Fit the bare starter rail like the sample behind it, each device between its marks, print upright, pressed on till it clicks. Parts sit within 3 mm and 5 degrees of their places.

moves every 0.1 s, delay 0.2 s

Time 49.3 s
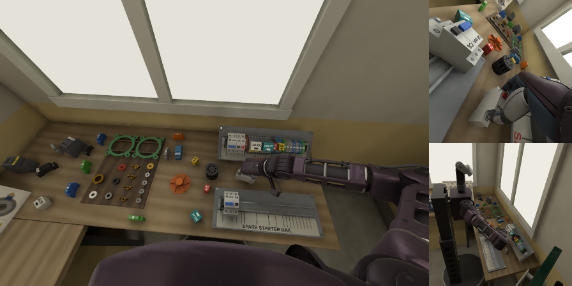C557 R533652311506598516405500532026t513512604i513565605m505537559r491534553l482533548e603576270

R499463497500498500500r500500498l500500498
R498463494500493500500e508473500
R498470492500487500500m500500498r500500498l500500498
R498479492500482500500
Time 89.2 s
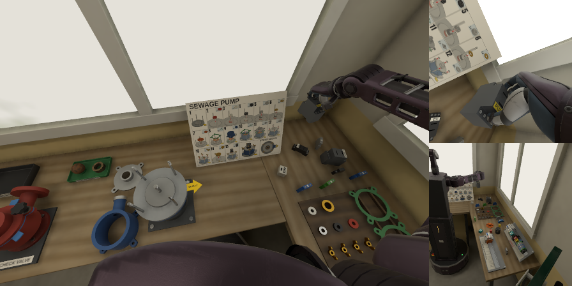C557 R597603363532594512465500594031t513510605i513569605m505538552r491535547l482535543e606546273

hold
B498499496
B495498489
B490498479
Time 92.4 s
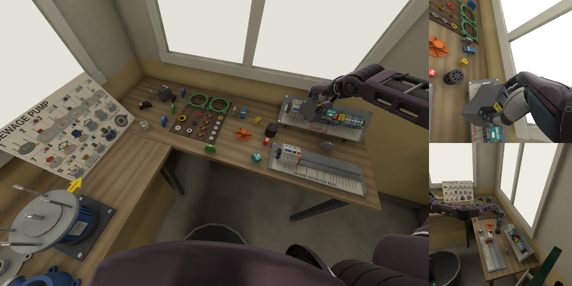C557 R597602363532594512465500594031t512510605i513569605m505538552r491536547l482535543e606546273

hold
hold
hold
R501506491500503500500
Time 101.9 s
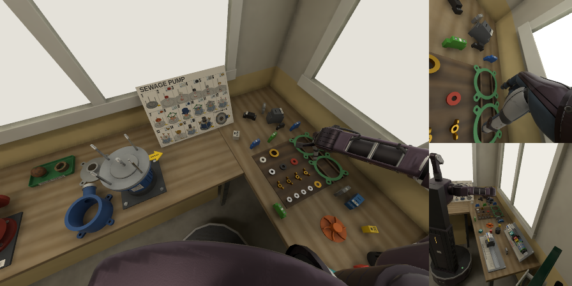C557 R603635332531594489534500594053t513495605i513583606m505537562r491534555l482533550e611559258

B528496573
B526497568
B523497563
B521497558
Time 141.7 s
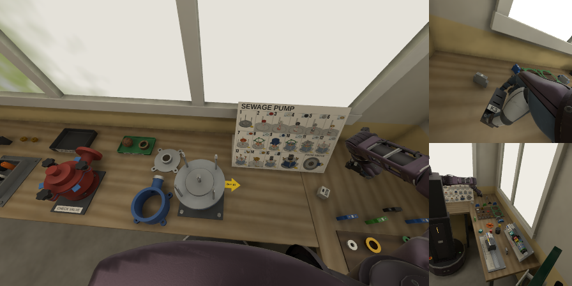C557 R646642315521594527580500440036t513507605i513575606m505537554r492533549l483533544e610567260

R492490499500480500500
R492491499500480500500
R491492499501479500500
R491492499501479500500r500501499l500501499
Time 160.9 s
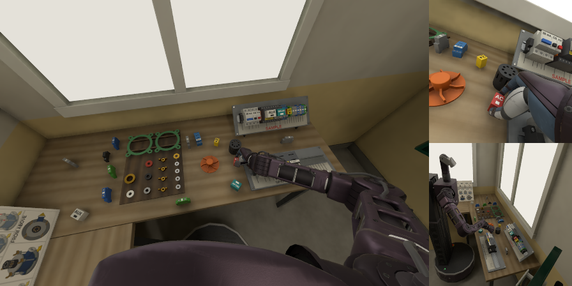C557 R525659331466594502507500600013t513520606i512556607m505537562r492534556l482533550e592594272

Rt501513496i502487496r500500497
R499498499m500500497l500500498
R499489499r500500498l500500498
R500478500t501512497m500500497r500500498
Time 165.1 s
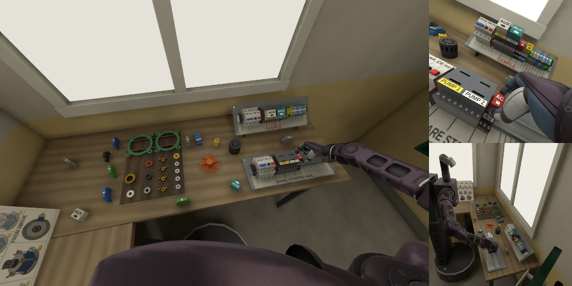C557 R592649331468594494483500598014t514519604i513553605m506538553r491535547l482536543e611571256

R498507499t500522494i503481493r500501501l500499500
R498510499t502533488i506471486m500500501
R498512499t502535486i506469484r500501500
R498513499i506469483m500500499
R499514499t502534486i507468483m500500499
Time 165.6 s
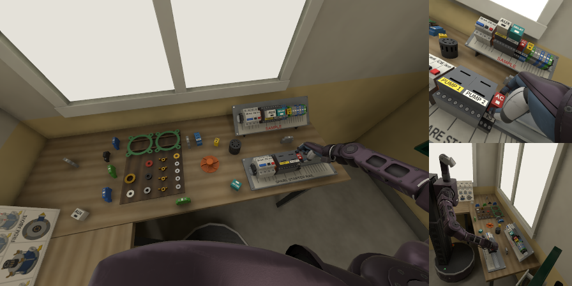C557 R592649331468594494483500598013t514519604i513553605m506538553r491536548l481535543e611571256

R498514499
R498514499
hold
hold
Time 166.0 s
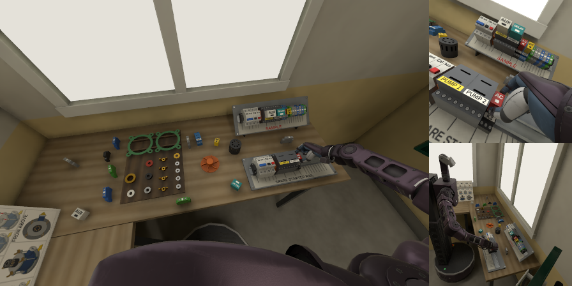C557 R592650331467594495483500599013t515520604i513552605m506538553r491536547l481535543e611573257

hold
R500509499
R501507499
R501509499
R500512498
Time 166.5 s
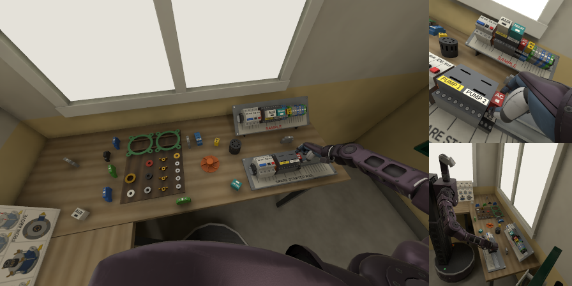C557 R592650331467594494483500598013t516520604i513552605m506538553r491536547l481535543e611573257

R499514498
R499515498
hold
R499513499
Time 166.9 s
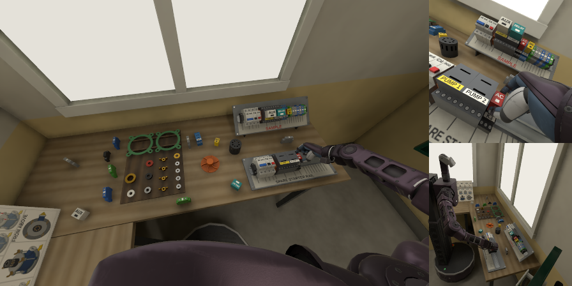C557 R592650331467594495483499598013t516520604i513553605m506538553r491536547l481535543e611573257

hold
hold
R498511499
R498509500
R498507500
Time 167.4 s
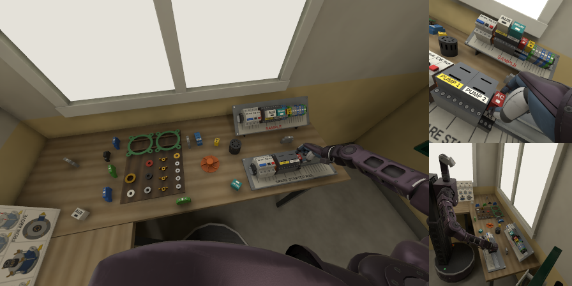C557 R593651331467594495483499598013t516520604i513552605m506538553r491536547l481535543e611573257

R498504500
R499502500
R499500500
R499499500
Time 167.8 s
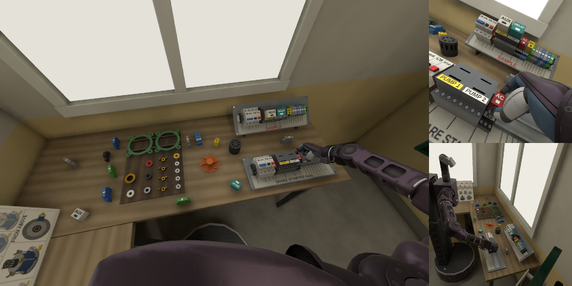C557 R592651331468594494482500598013t515520604i513552605m506538553r491536547l481535543e611573257

R500498500
hold
hold
Rt501519495i503483494
R499499500t500501500i500500501
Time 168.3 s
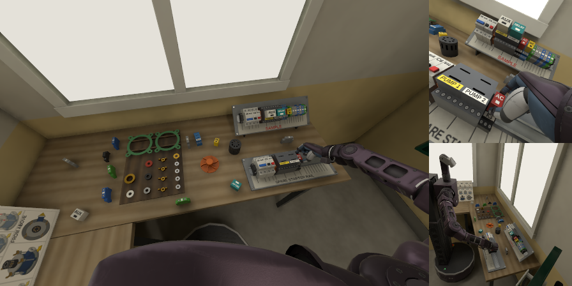C557 R592650330468594494482500598013t515519604i513553605m506538553r491536547l481535543e611572256

Rt500498500i500502500
R499497500t500497500i500504500
R499488500t499492499i500511499m500500502r500500501l500500501
R498478500t499479499i500523500m500499506l500499503
R491469501t498479500i500525500m500498506r500497504
R483466504500499500500t499487500m500499506r500497504l501499504e505479498
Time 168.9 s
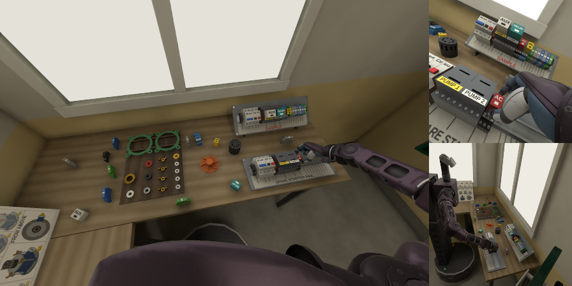C557 R592649330468595494483500598021t515514604i513558605m506538553r491536548l481535543e611571255

R469472509500499499500t499496500m500500504r500499505
R457482513501499497500l500500502
R448494515501498496500r500501503l500500501
R446501516501498496500m500500501r500500502l500500501
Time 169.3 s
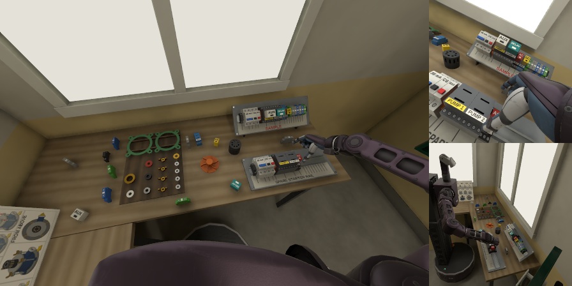C557 R586637332469595494482500598052t513495605i513583606m506536561r491533552l482533547e613564255

R444505516500498496500l501500501
R445506516501499496500
R445506516501499496500l501500501
R445506516501498496500
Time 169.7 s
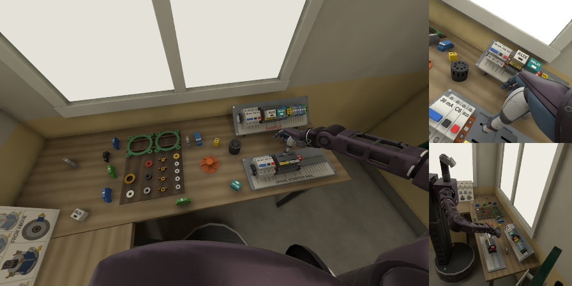C557 R566636338474596494479501598052t513495605i513583605m506536562r491534555l482533549e609563266

R446505516501498495500e473514533
R446505517502498495500e469512534
R446506516502498495500
R446506515502498495500
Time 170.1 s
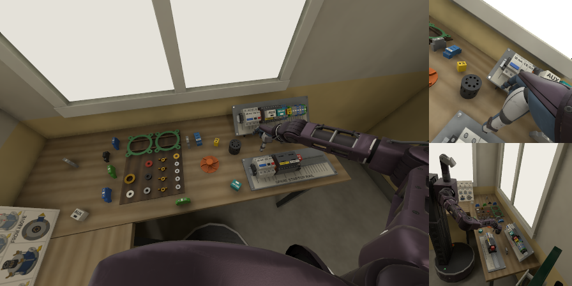C557 R544639345480598494477501597052t513495605i513583605m506536562r491534556l482533550e599569279

R445506515502498495500
R446505516502498495500
R446506516502498495500
R446505516502498495500e449506524
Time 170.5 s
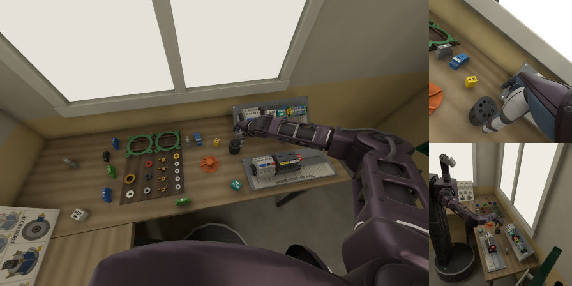C557 R523641352487599496474500597052t513495605i513583605m506536562r491534556l482533550e585574291

R446505515502498495500e447504521
R446505515502498495500e444504517
R447507515501499496500e441506512
R448509515501499497500e439506507
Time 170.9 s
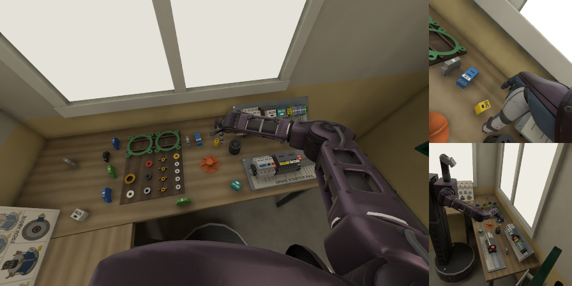C557 R502644358494600498471500596052t513495605i513583605m506536562r491534556l482533550e565577301

R457515512502499497500
R468520508
R483521504501499499500e468519490
R494518502e482518489
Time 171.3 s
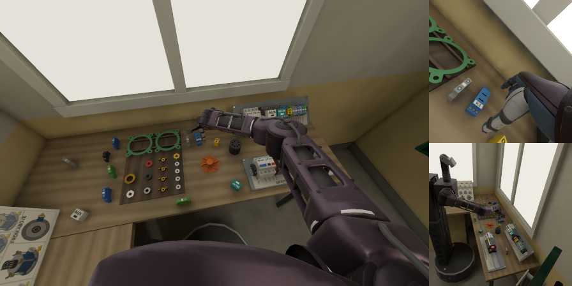C557 R483647364499600499470501595052t513495605i513583605m506536562r491534556l482533550e541580304

R500512500e492513492
Re498507496
R500501499
hold
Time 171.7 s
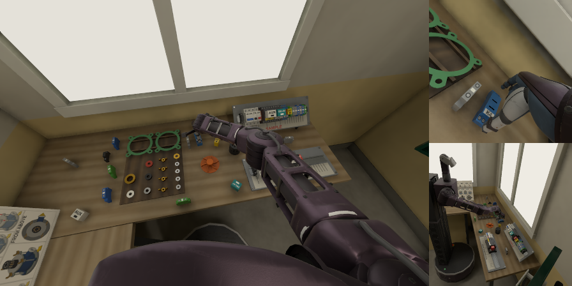C557 R478655366500600499469501595052t513495605i513583605m506536562r491534556l482533550e532586300

hold
hold
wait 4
R501505499
R501509499
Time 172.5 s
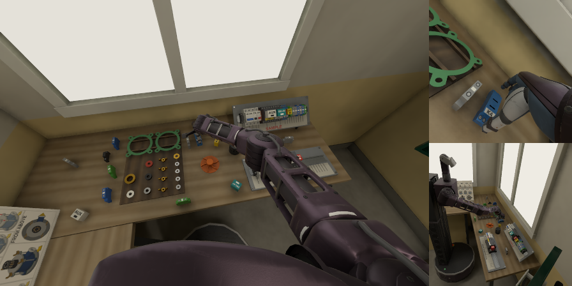C557 R478655366500600500469500595052t513495605i513583605m506536562r491534556l482533550e532587300

R500510499
R500508499
hold
hold
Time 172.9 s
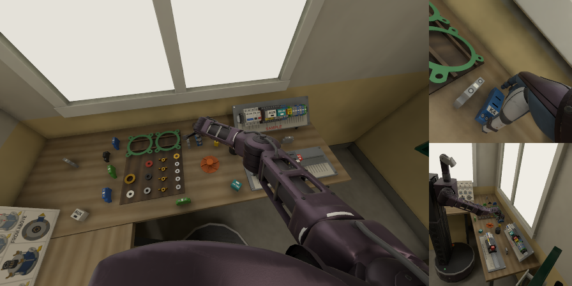C557 R479659366500600500469500595052t513495605i513583605m506536562r491534556l482533550e530589299

hold
Rt500506500i500495500
Rt500512500i500489500
Rt500511500i500489500
Rt500510500i500490500
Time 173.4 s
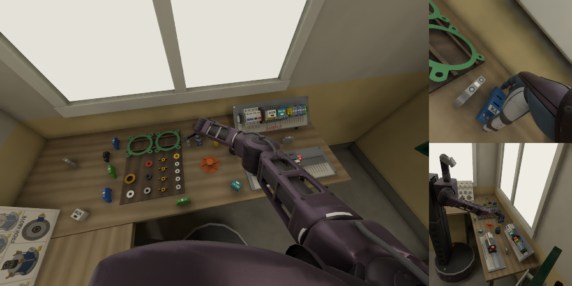C557 R479659366500600500469500595047t513499605i513579606m506536562r491534556l482533550e530589299

Rt500510500i500489500
Rt500499500i500501500
Rt500504500i500495500m500500499r500500499
Rt501511499i501489499m500500497r500500497l500500498
R499498499t501515499i501485499
R499488499m500500497
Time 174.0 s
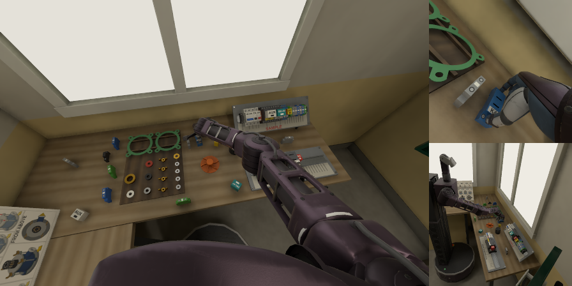C557 R479659366500600500469500595035t513507605i512571606m506536562r491534555l482533550e530589299

R500476499t500516498i501484498m500500497r500500498l501500498
R506462498501501500500r500500498
R514456495m500500497r500500498l501500498
R527456492i502484497r500500498l500500498
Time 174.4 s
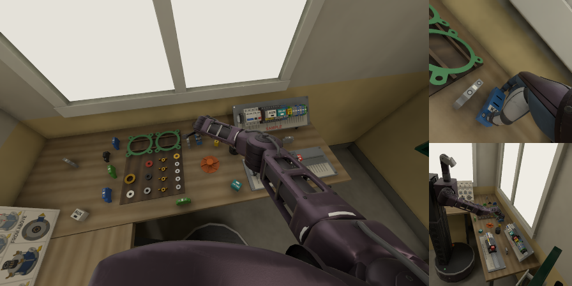C557 R479655366500600500469500595029t513510605i512568606m506536558r492534553l482533547e533588300

R539464488e554481504
R549475485499501500500t501516498m500500498r500500498l500500498
R555485484499502500500
R557492483
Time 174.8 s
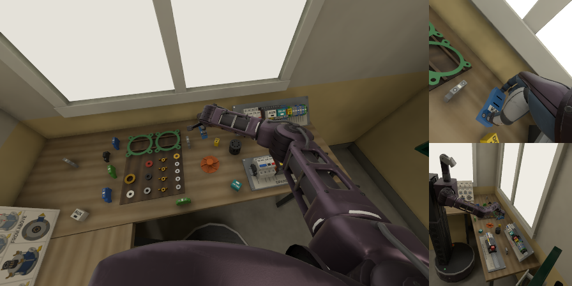C557 R488639363500600501470499595029t513510605i513567605m506536555r492534550l482533545e551581303

R557495482499501500500i501485498m500501499r500501499l500501499
R557495482499502499500e551491477
R556495483e547488476
R556495484500502500500e544488473
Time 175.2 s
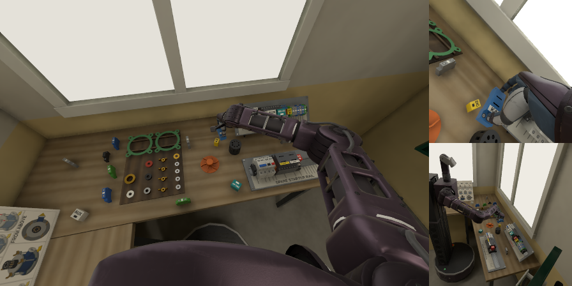C557 R510635357500600500472499596029t513510605i513567605m506537553r492534549l482534544e573578297

R556496483500502500500r500501499l500501500e542489469
R556496483500502500500e539488467
R556496483499502500500e536486466
R555496484
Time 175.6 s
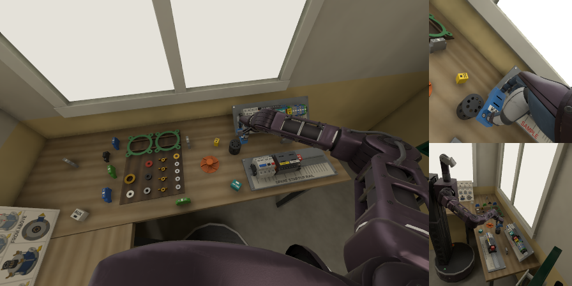C557 R533633351500600501475499597030t513510605i512567605m506537553r492535548l482535543e591574286

R556496484500502500500
R556495484500502499500
R556495483500502499500
R556495483500502500500
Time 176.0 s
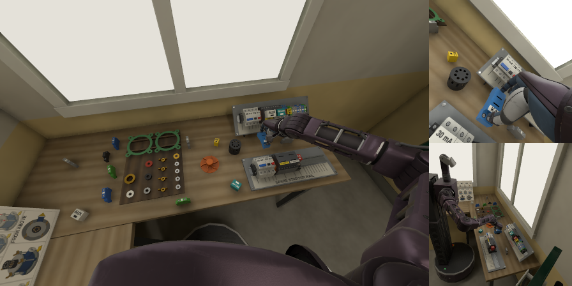C557 R556632344500600500477500597030t513510605i512567605m506537553r492535547l482535543e604569272

R556496484500502500500
R556500484
R554506485500501499500
R549520486500502500500
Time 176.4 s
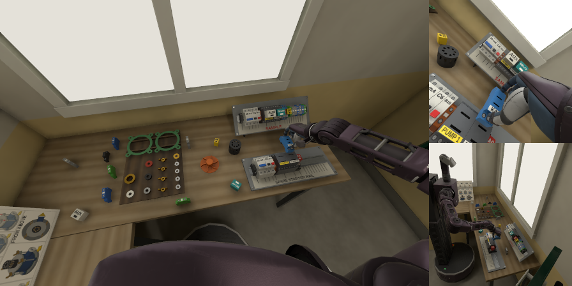C557 R579630338500600500480500598030t513510605i512567605m506537553r492535547l482535543e612563258

R540532488
R525540492e497510506
R512541497500501499500
R503532499
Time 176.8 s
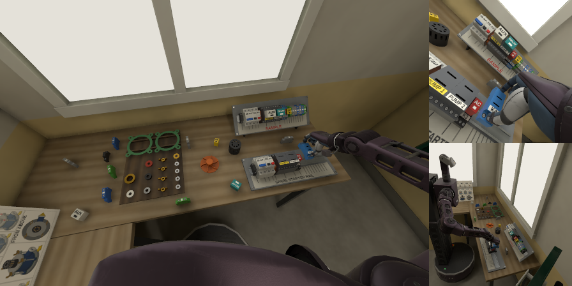C557 R598637332499600500481500598030t513510605i512567605m506537553r492535547l482535543e614563251

R499521499500500499500
R499510499
R498505500
R499502500
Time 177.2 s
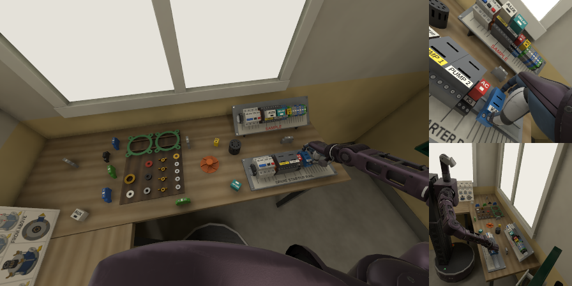C557 R602650331500600500482500598030t513510605i512567605m506537553r492535547l482535543e612567255

hold
hold
R498499499
hold
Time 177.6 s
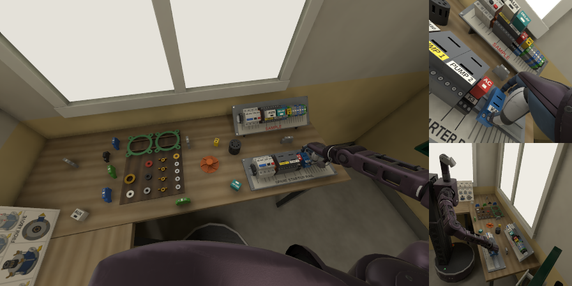C557 R602652331500600500482500598030t513510605i512567605m506537553r492535547l482535543e612568256

hold
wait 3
R498499499
hold
hold
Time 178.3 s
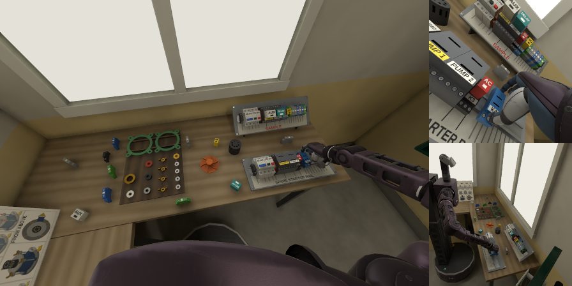C557 R602652331500600500482500598030t513510605i512567605m506537553r492535547l482535543e612568256

hold
R495500499500500501500
R492502498500500502500
R490503498499500502500
R491503498499499502500
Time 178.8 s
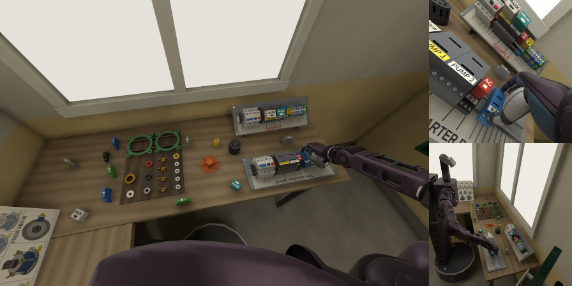C557 R601652331500600500482500598030t513510605i512567605m506537553r492535547l482535543e612568256

R494504499
R497505499
R498506499
R498506499
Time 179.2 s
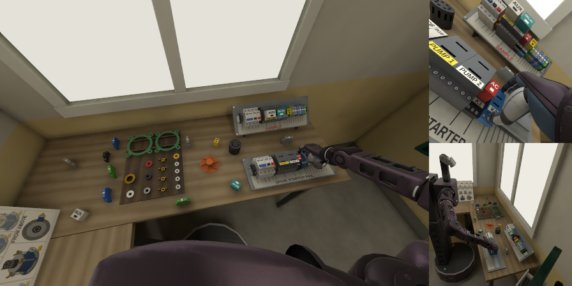C557 R599654331497600499481500598030t513510605i512567605m506537553r492535547l482535543e611569256

hold
hold
R499504500
R499507500
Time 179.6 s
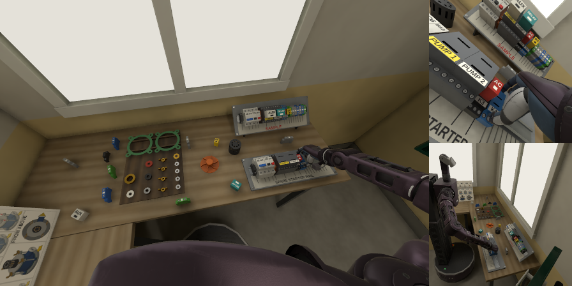C557 R598656331497600499481500598030t513510605i512567605m506537553r492535547l482535543e611571257

R499510499
R499513499
R499515499
R499516499499500500500
